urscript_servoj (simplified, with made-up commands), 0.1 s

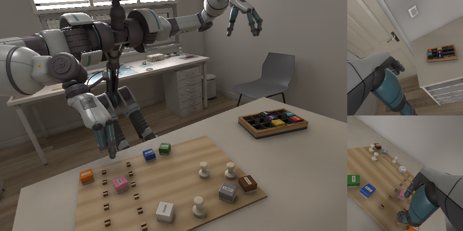R joints 126 86 -106 134 48 -65 69, 589 -386 99, 4 0 -100, 98 -18 4, 26, tips 21 26 153, 22 90 155, 9 55 93. L joints 84 89 -30 127 82 -82 39, 564 423 323, 0 0 -100, -100 0 0, 119, tips 22 14 152, 30 -130 154, 6 -130 154. Torso joints 420. Camera 1090 -558 425, -67 59 -44, 70 71 -10
right: servoj([2.1971, 1.5064, -1.8437, 2.3375, 0.8442, -1.1370, 1.1979])
right: rq_move(199)
right: set_thumb([0.021, 0.026, 0.153])
right: set_index([0.022, 0.090, 0.155])
right: set_middle([0.009, 0.055, 0.093])
left: servoj([1.4693, 1.5470, -0.5182, 2.2243, 1.4348, -1.4285, 0.6742])
left: rq_move(0)
left: set_thumb([0.022, 0.014, 0.152])
left: set_index([0.030, -0.130, 0.154])
left: set_middle([0.006, -0.130, 0.154])
set_torso([0.420])

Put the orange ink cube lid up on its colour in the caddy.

right: servoj([2.1789, 1.6123, -1.8194, 2.3516, 0.8411, -1.1593, 1.1878])
right: rq_move(200)
right: set_index([0.021, 0.090, 0.155])
left: servoj([1.4699, 1.5443, -0.5180, 2.2234, 1.4327, -1.4325, 0.6735])
